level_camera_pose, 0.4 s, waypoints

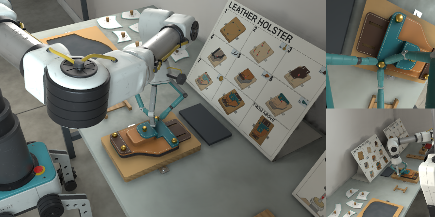R -17 685 735, -1 98 -21, -94 -8 -34, 18, tips 0 -14 166, 14 8 167, -14 8 166. Base. Camera 704, 0 64 76, 100 0 0
R496671434499598479406492466018t500500500i500500500m500500500 B500500500

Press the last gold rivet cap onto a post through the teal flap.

R495671434498599490406495465019m498501502
